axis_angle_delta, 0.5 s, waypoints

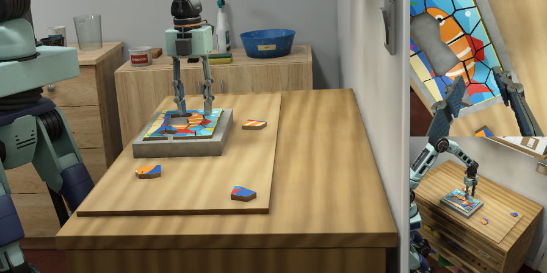R 521 135 108, 0 0 -100, 93 36 0, 51. Base. Camera 1510 -1037 491, -61 74 -29, 78 62 -7

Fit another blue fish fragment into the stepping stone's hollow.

position: 0.0 0.0 -0.1; rotation: -0.37 0.93 0.08 0.1
base: 0.5 -1.0 0.0
